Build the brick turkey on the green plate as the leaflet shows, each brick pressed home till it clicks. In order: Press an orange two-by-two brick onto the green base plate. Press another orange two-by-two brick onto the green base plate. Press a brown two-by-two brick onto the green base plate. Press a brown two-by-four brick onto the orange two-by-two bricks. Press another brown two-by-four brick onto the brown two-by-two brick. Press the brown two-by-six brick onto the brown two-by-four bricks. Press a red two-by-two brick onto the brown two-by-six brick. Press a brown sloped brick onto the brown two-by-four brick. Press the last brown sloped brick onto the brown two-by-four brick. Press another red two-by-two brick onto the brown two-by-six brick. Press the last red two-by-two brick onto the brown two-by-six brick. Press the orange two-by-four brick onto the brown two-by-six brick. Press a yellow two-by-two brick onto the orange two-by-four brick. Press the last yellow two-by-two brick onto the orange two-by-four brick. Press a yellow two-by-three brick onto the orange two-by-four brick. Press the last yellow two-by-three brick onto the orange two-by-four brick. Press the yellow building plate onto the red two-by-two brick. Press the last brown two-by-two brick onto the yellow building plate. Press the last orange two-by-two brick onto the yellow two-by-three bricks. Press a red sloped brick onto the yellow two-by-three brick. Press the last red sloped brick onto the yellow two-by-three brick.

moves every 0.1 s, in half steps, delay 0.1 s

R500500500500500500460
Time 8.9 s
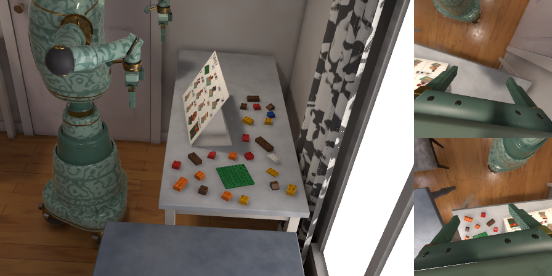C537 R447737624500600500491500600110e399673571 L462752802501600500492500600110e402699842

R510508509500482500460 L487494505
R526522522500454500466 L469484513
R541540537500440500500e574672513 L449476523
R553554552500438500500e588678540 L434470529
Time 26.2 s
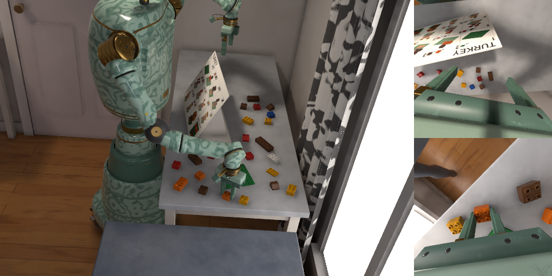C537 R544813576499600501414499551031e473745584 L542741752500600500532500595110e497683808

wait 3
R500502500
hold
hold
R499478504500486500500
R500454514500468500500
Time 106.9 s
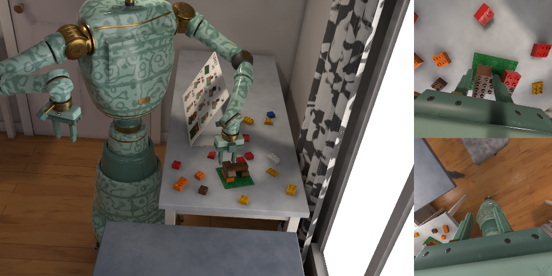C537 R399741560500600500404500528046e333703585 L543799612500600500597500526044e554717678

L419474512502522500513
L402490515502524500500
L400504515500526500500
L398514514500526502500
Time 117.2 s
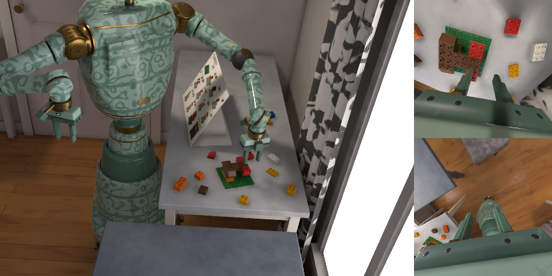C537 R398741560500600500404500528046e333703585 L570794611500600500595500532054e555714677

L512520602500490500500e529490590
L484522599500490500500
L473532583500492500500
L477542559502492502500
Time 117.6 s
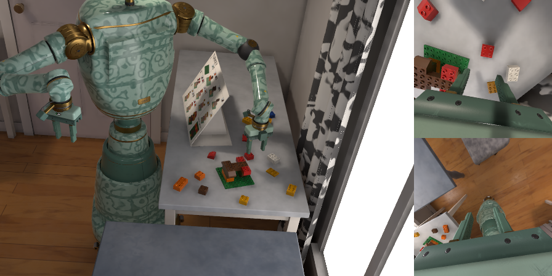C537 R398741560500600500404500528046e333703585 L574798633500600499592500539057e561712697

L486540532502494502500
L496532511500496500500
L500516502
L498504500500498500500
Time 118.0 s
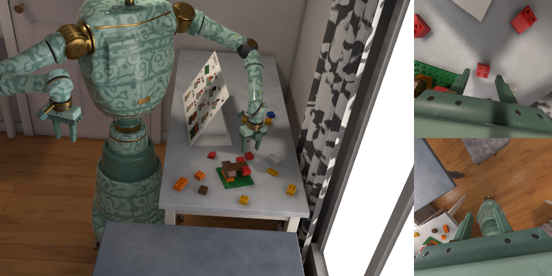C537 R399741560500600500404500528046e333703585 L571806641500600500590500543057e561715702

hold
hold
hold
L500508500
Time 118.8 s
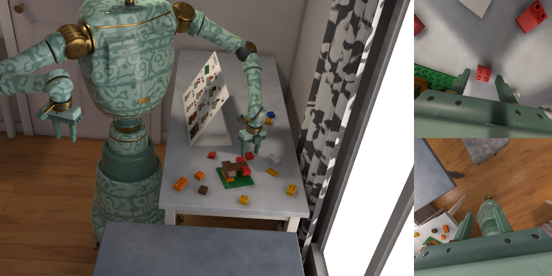C537 R398741560500600500404500528046e333703585 L571811641500600500590500544057e559717701

L500510502500500500460
L500504500500500500460
L500502500500500500460
L500502500500500500490
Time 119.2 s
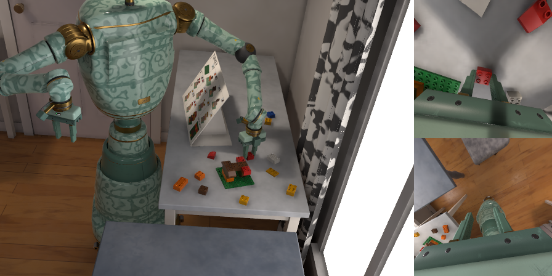C537 R398741560500600500404500528046e333703585 L571813641500600500590500544031e559719700

L500502500500500500490
L500502500500500500490
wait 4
L498476500500502500500
L496450497500504500500
L492428486500506500500
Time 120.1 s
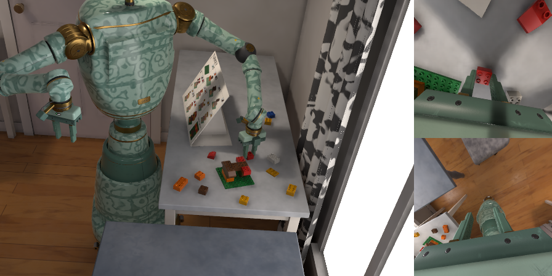C537 R399741560500600500404500528046e333703585 L570809640500600500590500543030e560716702

L482416474500506500500
L467424456502506500500
L456442437502508502500e502476454
L448462426500508502500
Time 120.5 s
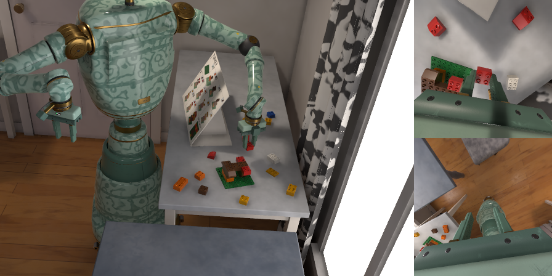C537 R398741560500600500404500528046e333703585 L565793633500600500592500539030e562709697

L443478421500506500500
L441488418500506500500
L443496421498508500500
L451508432498508500500
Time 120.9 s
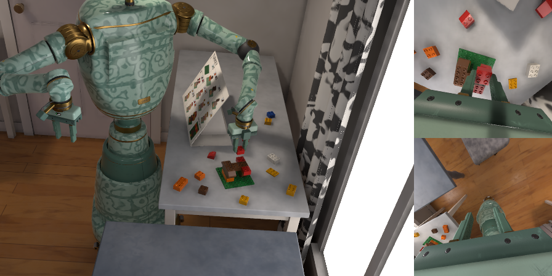C537 R398741560500600500404500528046e333703585 L554789618499600500594500534030e559710685

L462518449500508500500
L479524472498506500500
L492524490498504500500
L498514500
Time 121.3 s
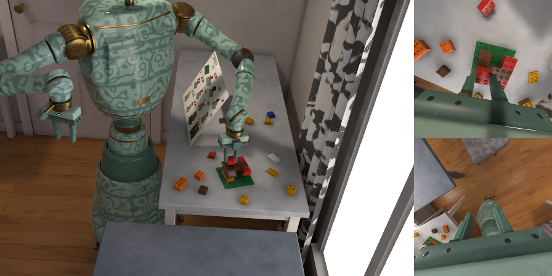C537 R398741560500600500404500528046e333703585 L546793606500600500596500529030e553714673

L500504500
hold
hold
hold
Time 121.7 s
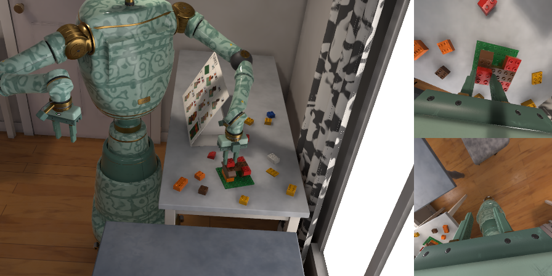C537 R398741560500600500404500528046e333703585 L546794606499600500596501528030e552715673

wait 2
L500502502502498500500
L500504502
L500506502
L500506500
L498504500
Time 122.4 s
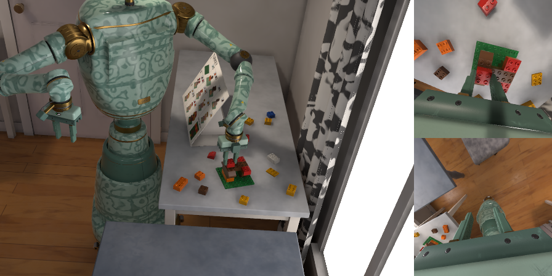C537 R398741560500600500404500528046e333703585 L546796606499600501596501529030e552715673

L498504500
L500508500
L500514502
L500520502
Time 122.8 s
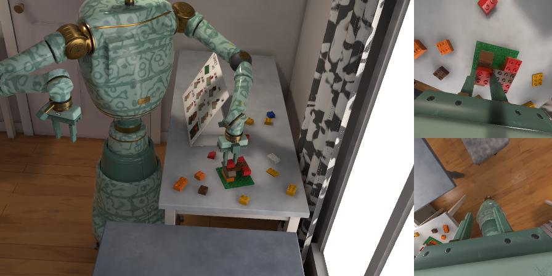C537 R398741560500600500404500528046e333703585 L546796606499600500596501529030e552715672

L500524502
L500526502502500500500
hold
hold
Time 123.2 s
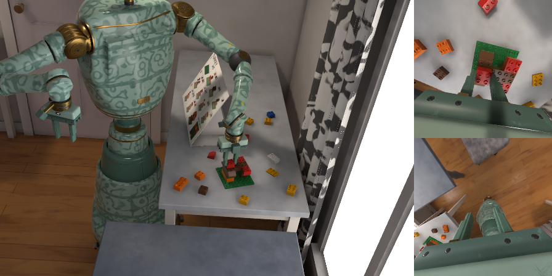C537 R398741561500600500404500528046e333703585 L546796606499600501596501529031e551716672

L500514502
L500504502
L500496500
L500492500
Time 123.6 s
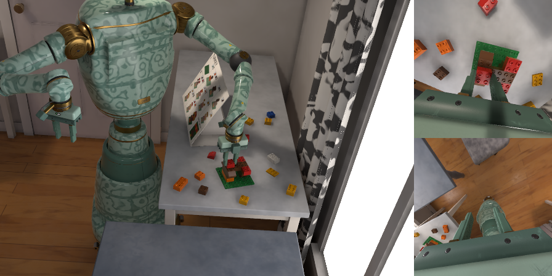C537 R399741560500600500404500528046e333703585 L546796606499600501596501529030e552715672

L498492502
L498498502500500502500
L498502500
L498504500
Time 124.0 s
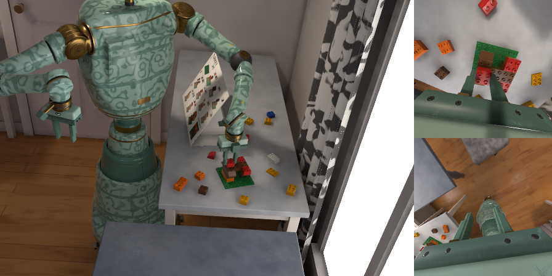C537 R398741560500600500404500528046e333703585 L546795606498600501596501529030e552715672

L500504502
L500506502
L500508500
L500510500
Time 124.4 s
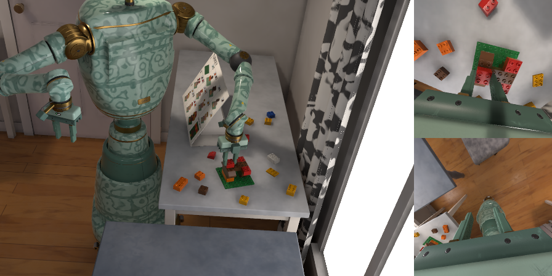C537 R398741560500600500404500528046e333703585 L546796606498600501596501529030e551716672

L500516500
L500520502
L500516502
hold
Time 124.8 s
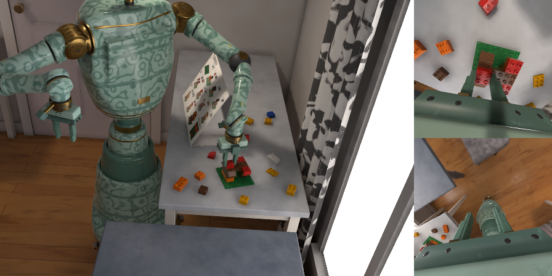C537 R398741561500600500404500528046e333703585 L546797606499600501596501529030e551716672

hold
L500510502
L500506502
L500504502
L500502502502500500514
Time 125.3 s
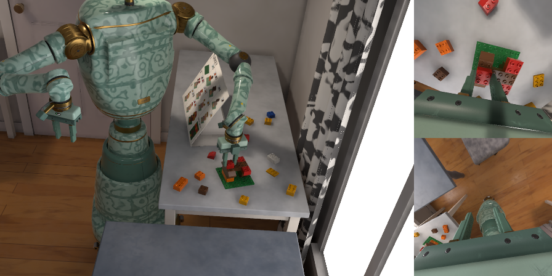C537 R398741560500600500404500528046e333703585 L546797606499600501596501529030e551716672

hold
L500500500
hold
L500492500
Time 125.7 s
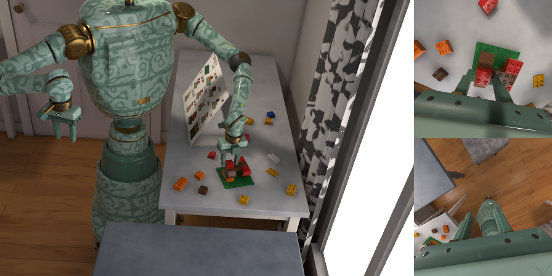C537 R398741560500600500404500528046e333703585 L546797606499600501596501529044e551716672

L496474501500506500500
L488458498500512500500
L456466486500522500500
L421484474500530500513e484492467
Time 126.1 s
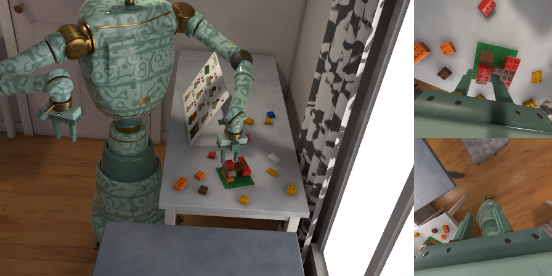C537 R399741560500600500404500528046e333703585 L545792606499600501597501525044e552714672

L404504469500534500500e471504456
L404516469498534500500e461516455
L406522471498534500500e455520455
L406526471500534502500
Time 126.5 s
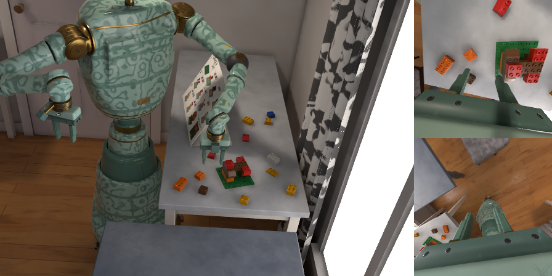C537 R398741560500600500404500528046e333703585 L523793598500600501600500497057e544716661

L406528471500534500500
L410530472498534500500
L427536477498534500500
L444538484498532500500
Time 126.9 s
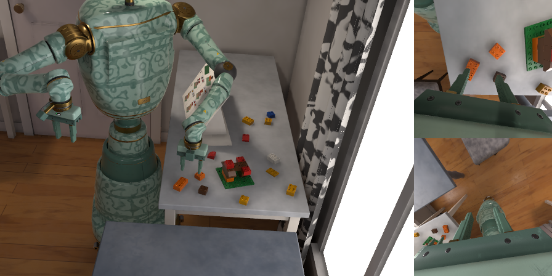C537 R398741560500600500404500528046e333703585 L505798592500600501597500474057e534720654

L469534490498526500500
L491528496498520502500
L498516500
hold
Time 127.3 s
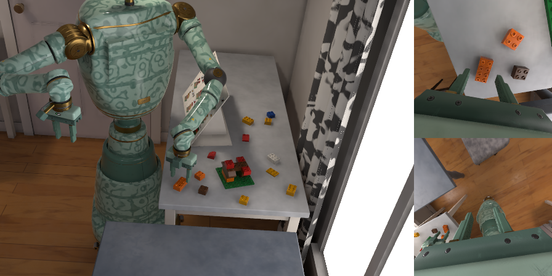C537 R398741560500600500404500528046e333703585 L497806590500600500589500455057e525725650

hold
hold
hold
L502510500500502500500
L504522501500504498500
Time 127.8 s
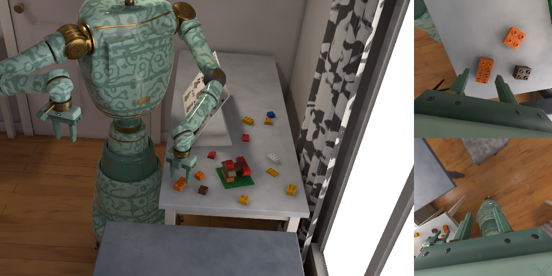C537 R398741560500600500404500528046e333703585 L497807590500600500589500454057e525725651

L502524500
L500520500500502500500
L500514500
L500510500500500500460
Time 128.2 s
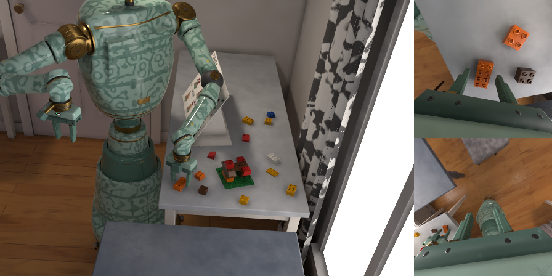C537 R398741560500600500404500528046e333703585 L498812590500600500588500452057e522728651

L500506502500500500460
L500502502500500500460
L500502502500500500490
L500502500500500500490
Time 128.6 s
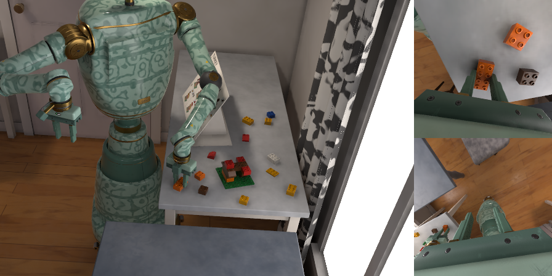C537 R398741560500600500404500528046e333703585 L498813590500600500588500452031e521728651

L500502500498500500490
hold
hold
hold
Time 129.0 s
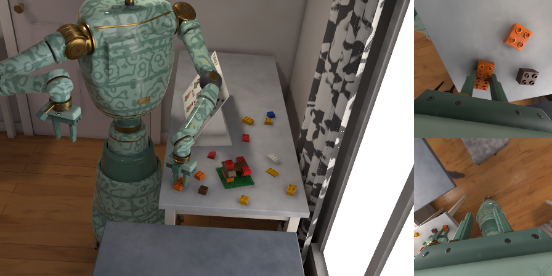C537 R398741560500600500404500528046e333703585 L498813590500600500588500452030e522728651

hold
L502476502500494500500
L504448503500486500500
L515422505500480502500
L533410510502476500500e559446509
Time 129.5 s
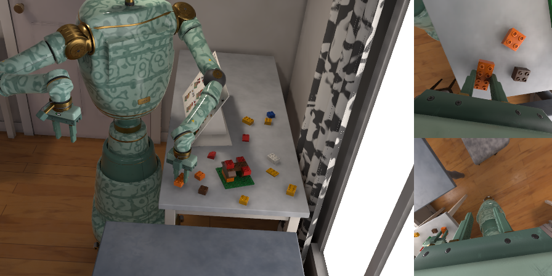C537 R398741560500600500404500528046e333703585 L498806590500600499591500458030e525726651

L556418518502476500500
L573434523502474500500
L588452528502474500500
L596468531502474500500
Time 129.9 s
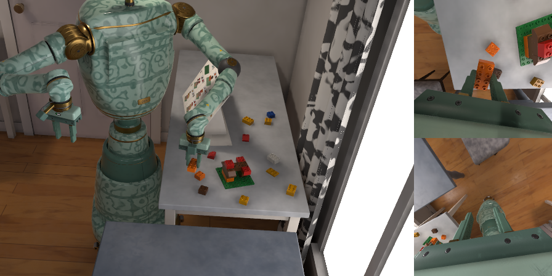C537 R398741560500600500404500528046e333703585 L511789594500600499597500476030e539716656

L600482532502474500500
L602492532502474500500
L602498534502474500500
L602500534500476500500
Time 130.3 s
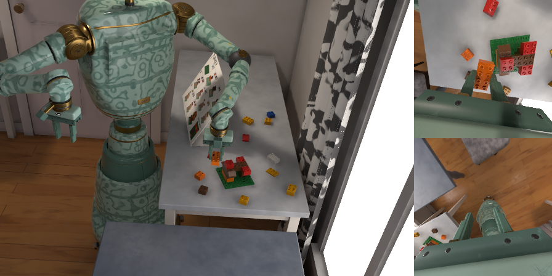C537 R398741560500600500404500528046e333703585 L536786602499600501600501498030e552711669

L600504532500476500500
L596510531500474498500
L581522527500474498500
L561532521500476500500
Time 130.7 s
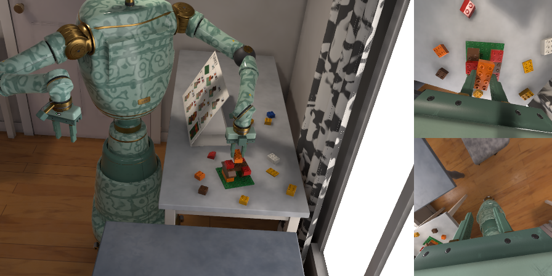C537 R399741560500600500404500528046e333703585 L557789609499600501598501518030e555712677

L532532512500480500500
L511526504500486498500
L502514500
L498504500500498500500
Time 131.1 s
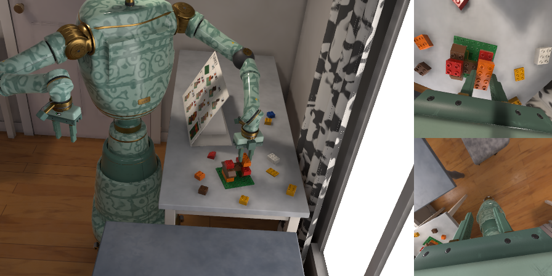C537 R398741560500600500404500528046e333703585 L562794610499600501596500528030e555714677

L498500500
hold
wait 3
L500502500498500500500
L500504500
